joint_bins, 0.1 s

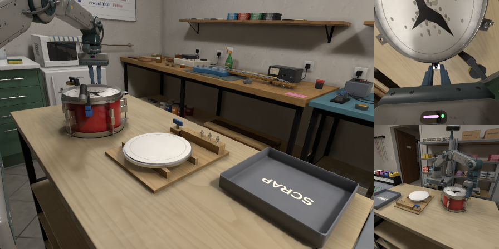R joints -46 60 5 45 -5 76 -12, 531 513 158, 1 0 -100, -88 47 -1, 16. Torso joints 571. Base. Camera 198 -491 381, 60 70 -37, 77 -63 6

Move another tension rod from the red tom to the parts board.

128 128 128 127 128 128 128 6 128 128 128 128
